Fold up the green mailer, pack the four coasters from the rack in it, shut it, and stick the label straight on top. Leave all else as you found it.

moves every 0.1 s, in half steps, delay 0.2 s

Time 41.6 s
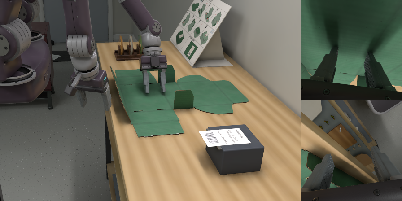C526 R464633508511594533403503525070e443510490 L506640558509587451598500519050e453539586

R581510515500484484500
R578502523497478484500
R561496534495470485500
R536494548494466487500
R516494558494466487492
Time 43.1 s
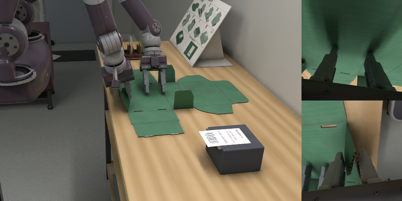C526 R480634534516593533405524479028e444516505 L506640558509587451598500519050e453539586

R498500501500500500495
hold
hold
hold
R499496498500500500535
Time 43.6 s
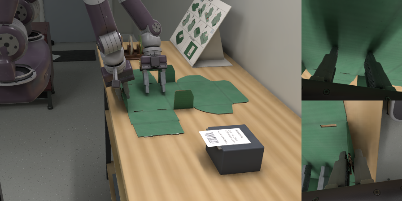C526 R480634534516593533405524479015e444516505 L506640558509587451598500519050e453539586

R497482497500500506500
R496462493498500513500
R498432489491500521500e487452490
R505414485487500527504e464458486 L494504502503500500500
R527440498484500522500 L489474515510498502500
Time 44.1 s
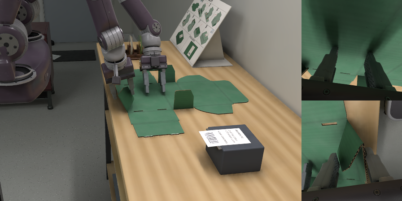C526 R480628533510594533404518479050e444509504 L506640558509587451598500519050e453539586

R554482522486500512505 L482438531518496503505
R566504543491500508500 L473424545524496503500
R562508547492500507500 L457430551525498505505
R546520550502500506500 L445434553526500506500
R528534557514500504500 L435440551525498508506
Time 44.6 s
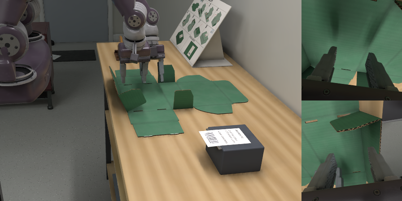C526 R494619540496598522402501478059e450512510 L500626566509593465598499522060e444524586

R515546561522502504500 L420460542518488508500
R505552561525502505500 L407480533511478506504
R499546557524500503500 L397490528505474506500
R492534552521500500500 L396494526501474504500
R489528549518502500500 L397498525496476501500
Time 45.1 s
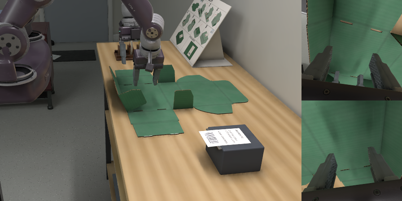C526 R498631555490592537402498478059e461525516 L478617577508598479594500535070e427509587

R490528543517502501500 L399502521492478499500
R495526528511500501500 L399504521489478499500
R497526508 L402510518489476496500e441488511
R498522501 L416536504492476494500e468500509
R499518498 L434558491498480491500
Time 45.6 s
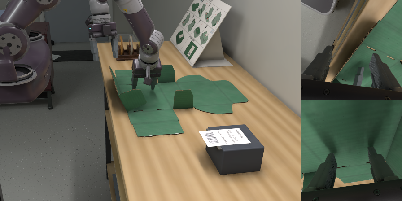C526 R496639564489588547402499478059e464533519 L454617583514596474585502553070e407503590

L461544491502488496500e492528497
L485516497e503508500
L500502500e506500500
Le503502500
hold
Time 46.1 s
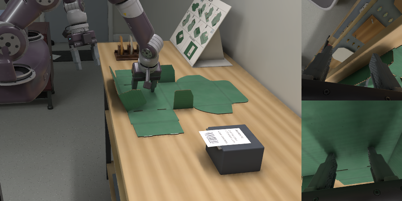C526 R496640564489587548402500478059e464534519 L442626582522594475577499563070e405507590

hold
hold
hold
L502498499
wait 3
L524536500500500494500
L549566505502502487500
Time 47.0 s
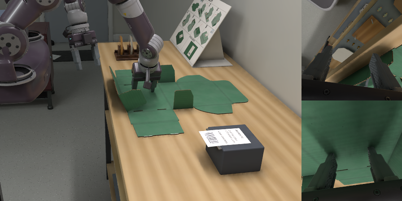C526 R496640564490587548402500478059e464534519 L443627582522594475577499563070e405507590

L571548515504508486500e543554510
L585516519507514486500e553528512
L584500512511522488500
L573506495511530491500
L559506470510534494500
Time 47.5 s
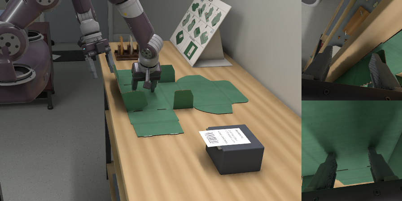C526 R496640564490587548402500478059e464534519 L461635586530593477583487554070e416518593

L545496451511534491492
L527492442511534491500
L517490443511532491480
L510490447505520493500
L505492451500506497486
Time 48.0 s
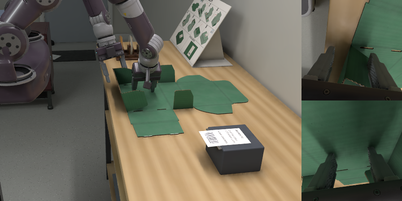C526 R496640564490587548402500478059e464534519 L471635574529593477594477524042e422520586

L504492465
L503494479500500500487
L501496489
L502496496498500501534
L498482501497500505500
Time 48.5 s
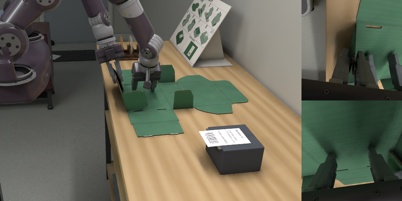C526 R496640564489587548402500478059e464534519 L472633566529593477595475521016e421519582

L495464504496500511500
L497442508497500518500
L496426514500500524500
L508436522502486524500
L537470531503458519500
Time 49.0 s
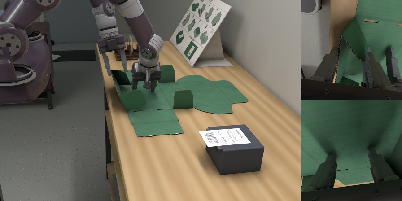C526 R496640564489587548402500478059e464534519 L471619568516596476597489523050e424507584

L560496533502438514495
L570504532502432511500
L569502531502432509497
L568502533502430509500
L566502533502430509497
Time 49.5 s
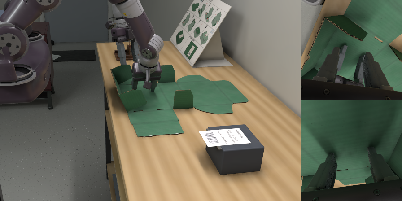C526 R496640564490587548402500478059e464534519 L488617576515598486569500572042e432508585

L567502532502430509500
L567502532504430507500
L569504531504430507500
L574508528502432509500
L583512526502432509500
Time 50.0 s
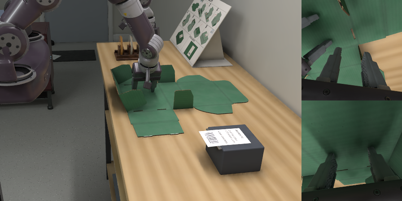C526 R496640564490587548402500478059e464534519 L506618585511599497510501599039e444518586

L569512519502444506497
L536508508501472502500
L508502501
L499500498500500497500
hold
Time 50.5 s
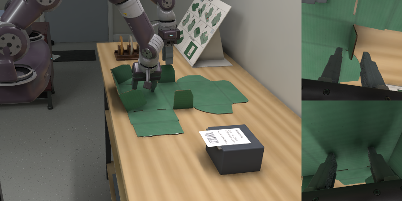C526 R496640564489587548402500478059e464534519 L518621588507600501478500598036e454530587

hold
hold
L510538502
L517570504500500500496
L514554504
L506520500500500500496
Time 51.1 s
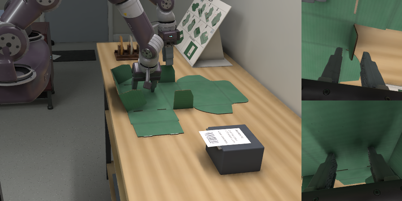C526 R496640564489587548402500478059e464534519 L520628589507600501478500598034e457535587

L499502498500500500496
L499500498500500500496
L500498500500500500496
L500500500500500500496
L500500500502500499496
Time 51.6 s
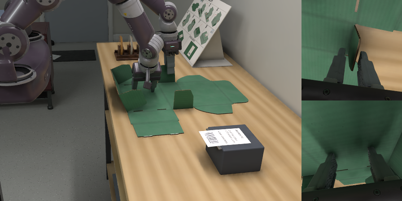C526 R496640564489587548402500478059e464534519 L520631589507600501478500598024e458537587

L500500500500500500496
L499498498500500500496
L499498498500500500496
L500500500500500500496
L500500500500500500496
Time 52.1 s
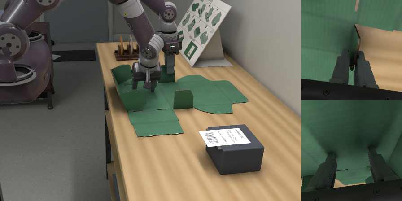C526 R496640564489587548402500478059e464534519 L520631589507600502478500598014e457537587

L500498500500500500497
L499498498500500500497
hold
hold
hold
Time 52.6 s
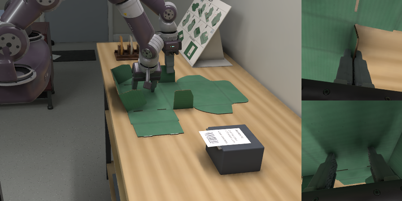C526 R496640564489587548402500478059e464534519 L520631589507600502479500598007e457537587

L497498500
L486490496
L471482494
L457478490
L447480488
L437486485
L436498484
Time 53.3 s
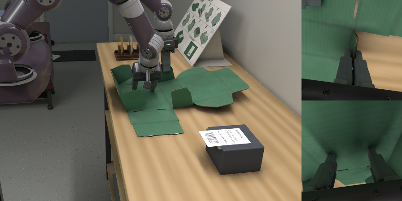C526 R496640564489587548402500478059e464534519 L513627587508600502479500598007e452528586

L434512485
L437526485
L444536487
L455542491
L471542494
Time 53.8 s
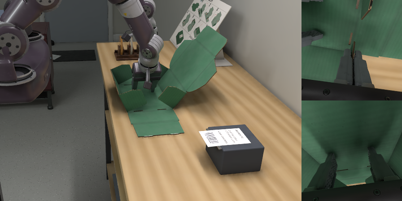C526 R496640564489587548402500478059e464534519 L498628584508600502478500598007e445521584

R499506493 L483536496
R503480466486502499500 L494526500
R505448435475500495505 L503516500
R506424421468500493500
R503422418465500493510
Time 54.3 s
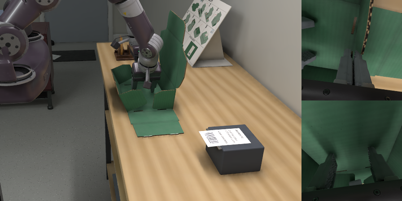C526 R497635557491591540402500478064e461528517 L492635583507600502478500598007e446522583

R505426417462500493500
R511434411461500494520
R516462402462500499500
R519488399464498502500
R512500434477498501500
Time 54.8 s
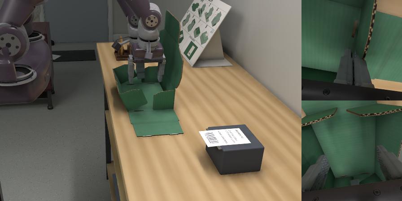C526 R500618534496600509402498479094e453514510 L492635583507600502478500598006e446522583

hold
hold
R497498500
R499500498498502501491
R496512498498504510500
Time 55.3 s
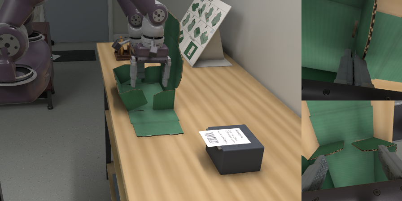C526 R501618526496600499402496478094e454514509 L492635583507600502478500598006e446522583

R493524501497506515500
R493524501498504510500
R494518500 L498502501500500500540
R497508500500500500500
hold
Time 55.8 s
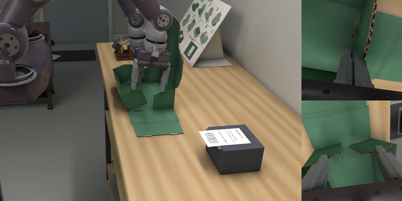C526 R501623525488599498402488482085e458518510 L492635583507600502478500598028e446522583

hold
R497506500500500503495
R500510500
R503514500500500500483
R506516500500500497500
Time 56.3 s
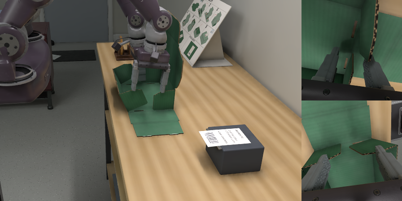C526 R501623525488599498402488482079e458519510 L492635583507600502478500598046e446522583

R508514501500500494485
R511518501502500487500 L500498497500504500500
R511516501504500483500 L499498496500506500500
R506516500502500490500 L496512498500504500500
R502518499500500497500 L494528500
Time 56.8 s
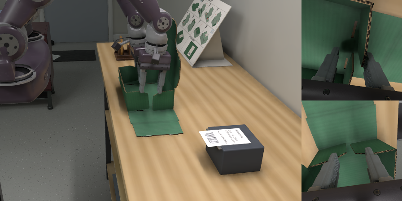C526 R504624526498600500402498482049e457518510 L492635582507600502481500598046e446522583

R500518500 L499522498
L502508499
hold
L500500500500500500460
L500500500500500500460
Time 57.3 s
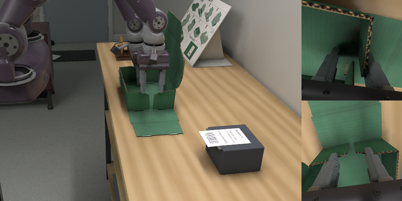C526 R504624526500600500402500482049e457518510 L491639582507600501481500598046e448525583

L500500500500500500475
hold
hold
L501506502
L501512502
hold
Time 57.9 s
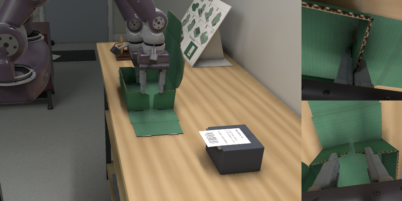C526 R504624526500600500402500482049e457518510 L491639582507600501481500598006e448525583

hold
R499492498
R499472496503504503491
R503470473510530502500 L500512500
R505484451518558503488
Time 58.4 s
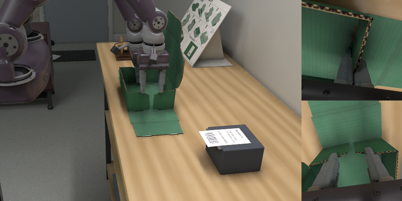C526 R504621526499600501401499483041e456516509 L491639582506600501481500598006e448525583

R506494439524570503500
R509496437525572505490
R512498437524574506500
R510502438525570508494
R510516438529568512500
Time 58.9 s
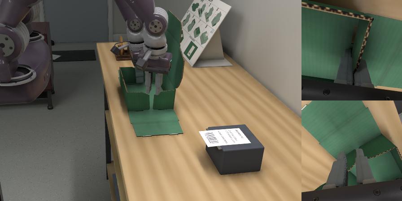C526 R506619511502598520408494538019e455514495 L491639582506600501481500598006e448525583

R513528439533566517495
R513534439534564521500
R513536436535564520494
R515534437534564518500
R513532441531560518500
